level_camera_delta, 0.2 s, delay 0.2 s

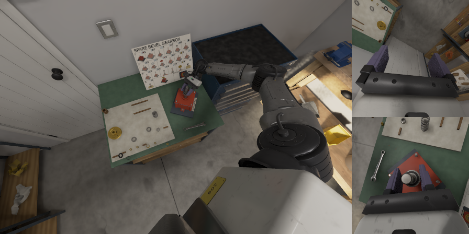R 66 644 439, -52 68 -52, -71 0 71, 40. L -510 195 -105, 0 100 0, -71 0 -71, 94. Base. Head -45 68. Camera 1628, 0 93 37, 100 0 0

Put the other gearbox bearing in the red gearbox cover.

R500522500500500500490 L500500500 B500500500
